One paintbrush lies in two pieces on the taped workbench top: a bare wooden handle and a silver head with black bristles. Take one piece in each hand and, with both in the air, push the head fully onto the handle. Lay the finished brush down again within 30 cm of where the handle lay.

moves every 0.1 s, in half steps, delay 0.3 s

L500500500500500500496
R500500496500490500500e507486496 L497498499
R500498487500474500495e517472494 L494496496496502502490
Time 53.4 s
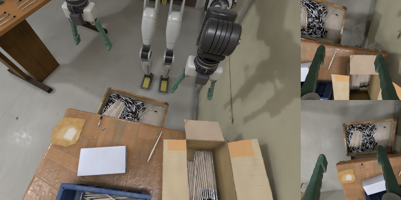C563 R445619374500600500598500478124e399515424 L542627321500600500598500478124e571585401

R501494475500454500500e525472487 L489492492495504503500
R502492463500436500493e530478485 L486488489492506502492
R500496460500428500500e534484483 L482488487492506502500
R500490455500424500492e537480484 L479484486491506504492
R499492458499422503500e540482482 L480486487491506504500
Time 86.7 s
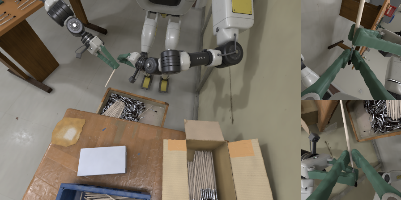C563 R461663381568559457450580532006e358608470 L464662395430543557452412509003e590630371

hold
hold
hold
R503498505493498504500
R503496505487498506500
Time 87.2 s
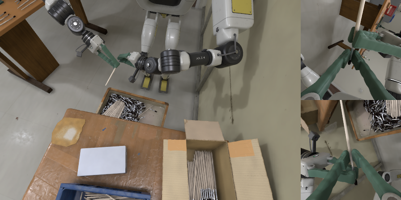C563 R461663382568560457450580532006e358607471 L464661396431543557453412509003e590630371

R504500507505498497500
R504504509524500490500e502492481
R503502505505500497500
R503496505481498507500
R502498508496498502500
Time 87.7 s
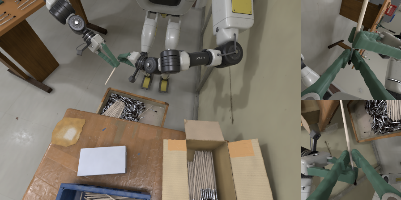C563 R461663383567559455449580530006e358607471 L464661396431543558452412509003e590630371

R504504509521500492500
R504502504505498497500
R504498503483496506500
R504498507496498502500
R504504509519500493500
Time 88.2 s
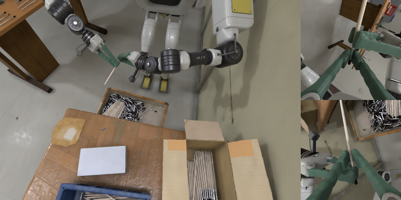C563 R461663383568560458451580535006e358607470 L464661396431543557452412509003e590630371

R504502504505500497500
R504498503483498506500
R504500507496498502500
R503504510519500493500
R504502504505498497500
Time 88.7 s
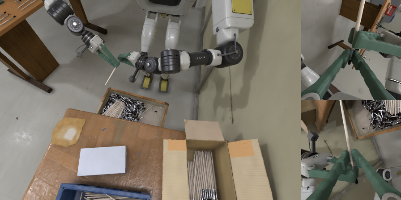C563 R461663383568560458450580534006e358607470 L464662396431543558452412509003e590630371

R504496503483498506500
R503498505496498502500
R504504509519500493500e501492484
R504502504505498497500
R504498503481498507500
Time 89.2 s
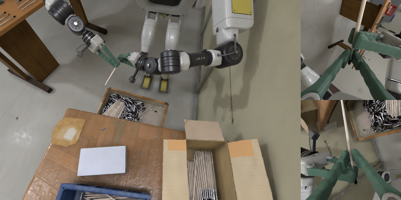C563 R461663383567559455449580530006e357607472 L464662396431543558452412508003e590630371

R504500507496498502500
R503502510519500493500
R502502504505498497500
R504498503483498506500
R504498507496500502500
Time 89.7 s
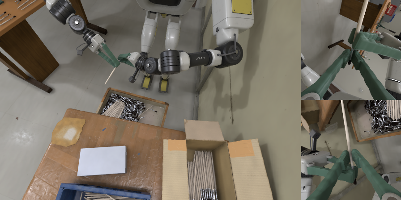C563 R462663383567559455449580530006e357607471 L464662396431543558452413509003e590630371

R504502509519500493500
R504502504505498497500
R504498503483496506500
R503500505496498502500
R504504507521500492500
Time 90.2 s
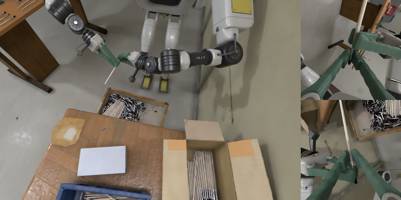C563 R461663383568560458451580534006e358607470 L464661396431543557452412509003e590630371

R504504504514500493500
R504500503495498503500
R503498505491498504500
hold
hold
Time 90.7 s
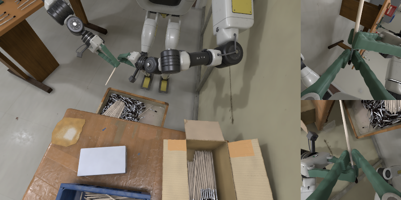C563 R462663383569560459451580536006e358607470 L464662396431543557452413508003e590630371

hold
R503498505490498503500
R504496507487498504500
R504502507507500496500
R504506507526502489500
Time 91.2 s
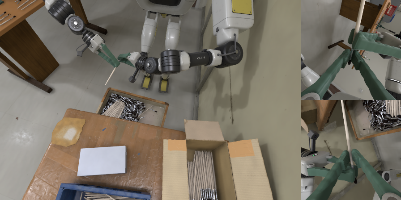C563 R462663383568560457450580532006e358607471 L464662396431543558452412509003e590630371

R503502505508500498500
R504496504484498508500e495492512
R504498507496498502500
R504504507518500491500
R504502504505498497500
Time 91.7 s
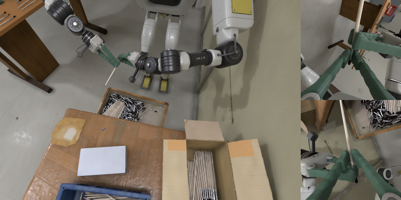C563 R462663383568560458451580535006e358607471 L464662396431543558452412508003e590630371

R504498503484496508500
R504498507496498502500
R504504509518500491500
R504502504505500497500
R504498503484498508500
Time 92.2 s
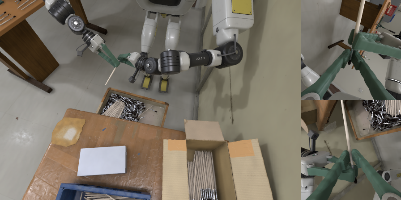C563 R462663383567560456449580531006e357607471 L464662396431543558453412509003e590630371

R504498507496498502500
R503504510518500491500
R503502505505498497500
R504498503483496506500
R505498506496498502500
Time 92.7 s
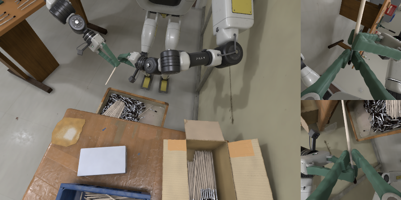C563 R462663384567560456449580532006e357607471 L464661396431543558452412509003e590630371

R504502509519500493500
R504500504505500497500
R504498503483498506500
R504500507496498502500
R504502507519500493500e501492484
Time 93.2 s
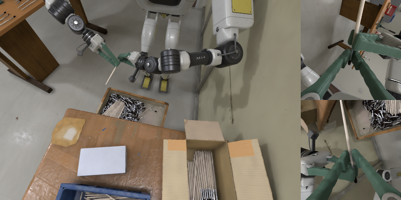C563 R462663384568560459451580536006e358607470 L464661396431543557452412509003e590630371

R504502504505498497500
R504498503481498507500
R504498507496498502500
R502502508519500493500
R504502503505498497500
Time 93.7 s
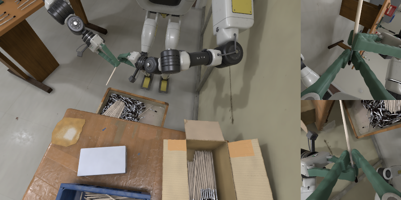C563 R462663384568560458451580535005e357606471 L464662396431543558452412509003e590630371

R504498503483498506500
R504498507496500502500
R503504510519500493500
R504502503505498497500
R503498501483498506500
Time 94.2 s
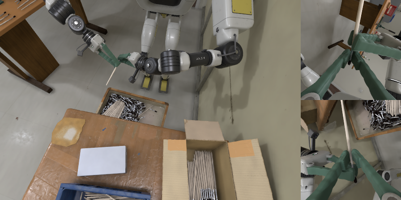C563 R462663384567560456449580531005e357607472 L464662396431543558453412509003e590630371

R503498505496498502500
R504502509521500492500
R504504504513500494500
R504500503495498503500
R503498505491498504500
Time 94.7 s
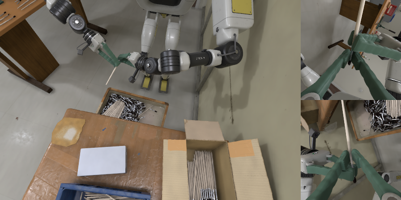C563 R462663384567560456449580532005e357607472 L464662396431543558452412509003e590630371

hold
hold
hold
R502498504490498503500
R503496505487498504500
